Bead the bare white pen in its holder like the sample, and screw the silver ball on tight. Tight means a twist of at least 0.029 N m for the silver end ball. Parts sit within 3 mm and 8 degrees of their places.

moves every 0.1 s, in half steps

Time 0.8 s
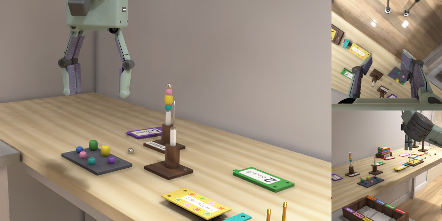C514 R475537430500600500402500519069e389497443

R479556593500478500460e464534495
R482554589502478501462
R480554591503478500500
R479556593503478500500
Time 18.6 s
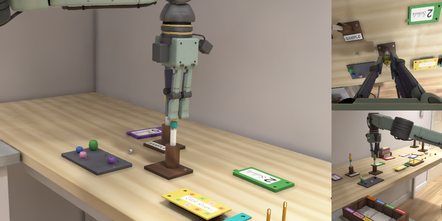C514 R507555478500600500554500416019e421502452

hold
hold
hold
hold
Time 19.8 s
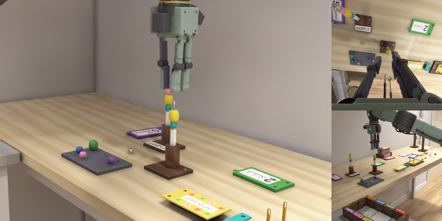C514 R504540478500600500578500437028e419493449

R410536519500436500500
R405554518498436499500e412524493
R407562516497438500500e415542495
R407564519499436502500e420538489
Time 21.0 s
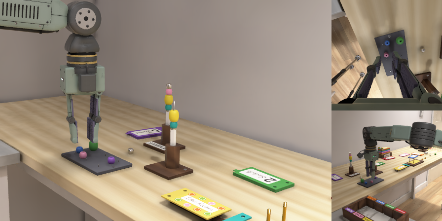C514 R458573487500600500589500545028e381504441

R497510500
hold
R500500500
hold
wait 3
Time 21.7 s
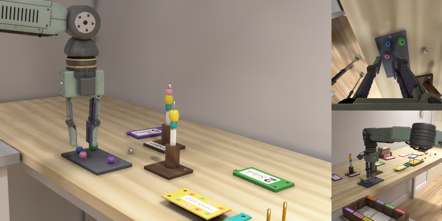C514 R458574487500600500589500545028e381505441

R500512500
R500524500
R500530500
R500528500
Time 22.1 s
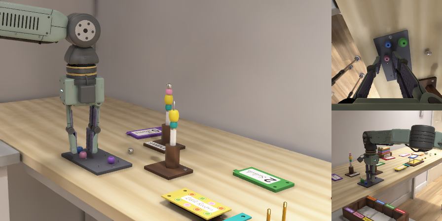C514 R458578487500600500589500545028e381507441

R500520500
R500512500
R500506500
hold
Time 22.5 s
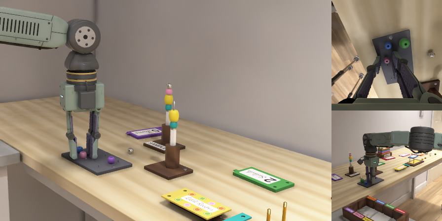C514 R458581487500600500589500545028e381508442

hold
R500500500500500500483
hold
hold
hold
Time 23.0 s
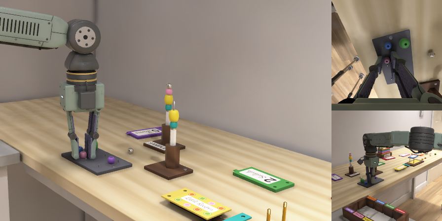C514 R458581487500600500589500545020e381508442

hold
hold
hold
hold
R500486500
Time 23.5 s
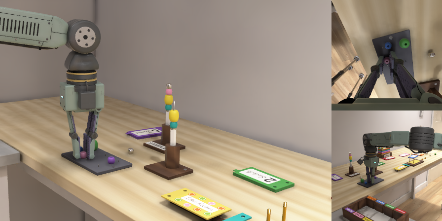C514 R458581487500600500589500545014e381508442

R503470500
R511452499
R524440496
R546434490
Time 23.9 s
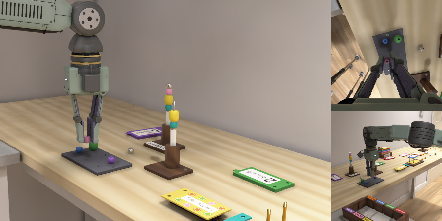C514 R462570487500600500589500545014e382504441

R569434485
R578440484
R581438484
R581438484
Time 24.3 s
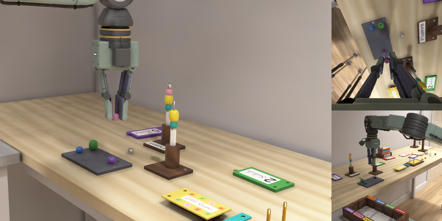C514 R478556483500600500589500545014e395497445

R581438484e565494520
R577442486e564508522
R574450486e566500516
R571462487
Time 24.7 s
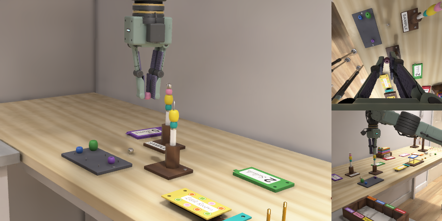C514 R495545480500600500589500545014e409496449

R564474486
R554486489
R545494491
R529500495
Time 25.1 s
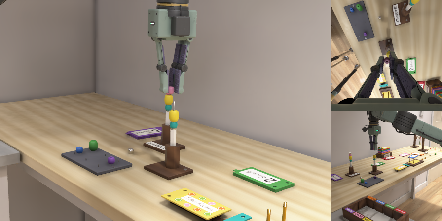C514 R506542478500600500589500545014e420494449

R518500496
R507500501
R503500500
hold
hold
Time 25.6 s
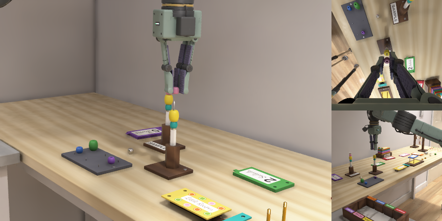C514 R507542478500600500589500545014e422494449

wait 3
R499510502
R499518504
R499520504
R499514502
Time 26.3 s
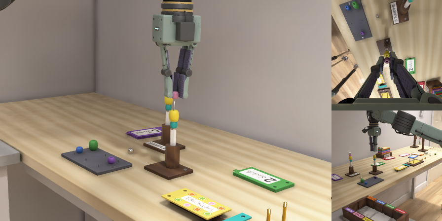C514 R507545478500600500589500545014e422495450

R498510499
R500510500
R500516500
R500520500
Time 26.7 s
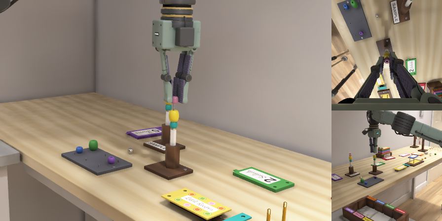C514 R507548478500600500589500545014e421496450

R500518500
R500514500500500500510
R500508500500500500508
hold
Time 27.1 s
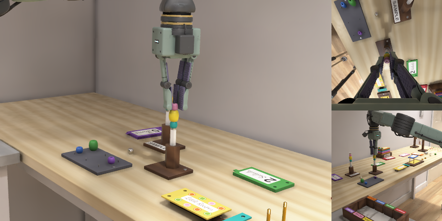C514 R507551478500600500589500545018e421497451

hold
hold
hold
hold
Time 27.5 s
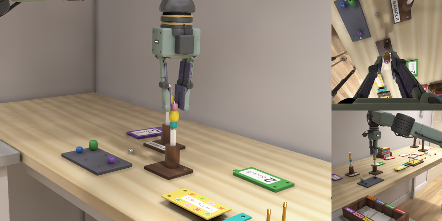C514 R507551478500600500589500545022e421498451

R500480500500496500503
R498464503500492500500
R485462516500486500500
R471476531500482500500
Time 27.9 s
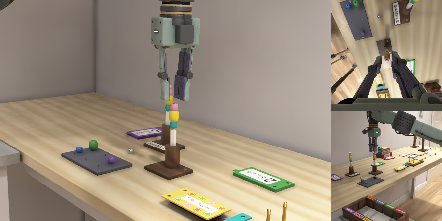C514 R506545479500600500587500550025e421495450

R455510546500476500500
R446546554500474500500
R440566562500472500500
R444564560500472500500
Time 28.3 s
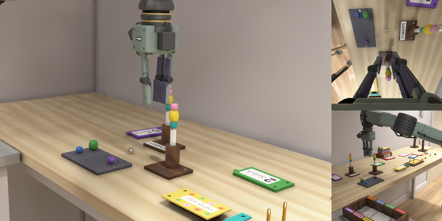C514 R496550489500600500578500563025e414498450

R447566555500472500500
R455568549500476500500
R465570539502478501500
R476564524502480501500
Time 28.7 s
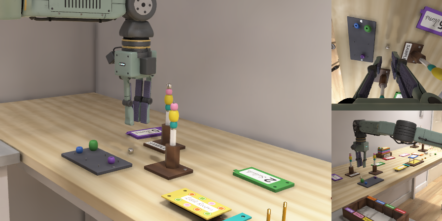C514 R485567501500600499562501578025e410505452

R485554513503484500500
R492544507501488498500
R498532503500494500500
R500520503
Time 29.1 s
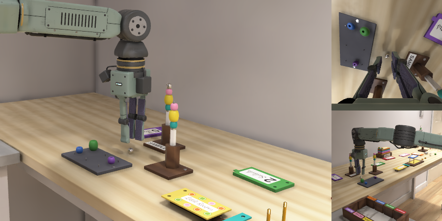C514 R483576503500600500555500584025e408509453

R500510500
hold
hold
hold
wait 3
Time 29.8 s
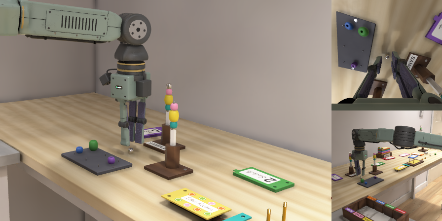C514 R483578503500600500555500584025e408510453

R500510500
R500520500
R500524500
R500518500
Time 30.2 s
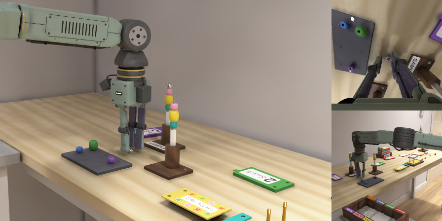C514 R483581503500600500555500584025e408511453

R500514500
R500510500
hold
hold
R500500500500500500483
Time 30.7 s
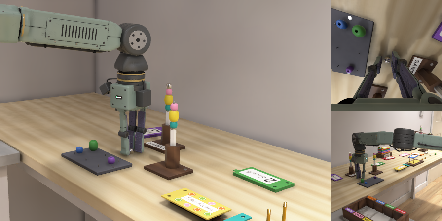C514 R483583503500600500555500584025e408512453

hold
hold
hold
hold
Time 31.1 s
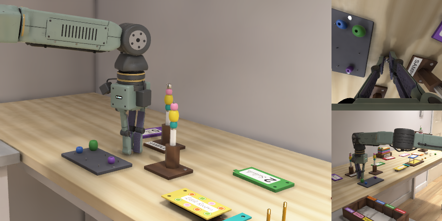C514 R483583503500600500555500584012e408512453

hold
hold
hold
R500486500500498500500
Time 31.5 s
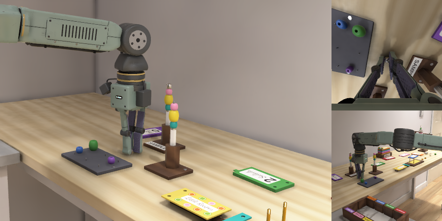C514 R483583503500600500555500584012e408512453

R501468498500494500500
R505448496500488500500
R510432490500482500500e504472495
R524424476500478500500
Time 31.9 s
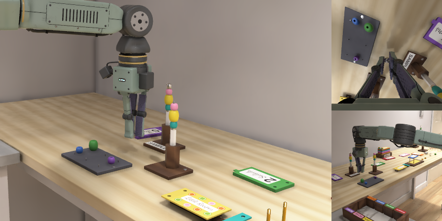C514 R484571501500600500546500589012e408508452

R537420463500474500500
R547424453499472502500
R550426448499472502500
R550430448498474499500
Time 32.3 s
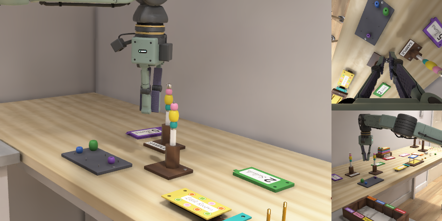C514 R494554491500600500527500596012e413498450

R547436453498474499500
R544446456500478500500
R540454458500480500500
R532470464500484500500
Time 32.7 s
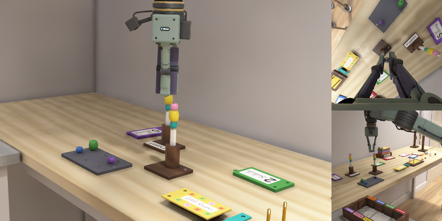C514 R503543482500600500511500599012e419490448

R526482472498488499500
R521492479
R515498487500498500500
hold
